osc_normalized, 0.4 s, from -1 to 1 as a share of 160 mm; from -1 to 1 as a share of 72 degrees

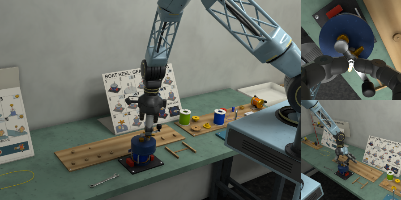R 615 150 137, 0 0 -100, 75 -66 0, 6, tips 0 -15 158, 30 117 163, 0 14 160, -30 111 168. Base. Camera -475 1153 926, 68 -62 -40, -65 -75 7

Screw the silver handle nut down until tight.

[0.000, -0.004, -0.003, -0.002, -0.002, 0.663, 0.88, 0.000, -0.008, 0.000, 0.000, 0.032, -0.023, 0.000, 0.000, 0.000, 0.000, 0.044, -0.039, 0.000, 0.000, 0.000]
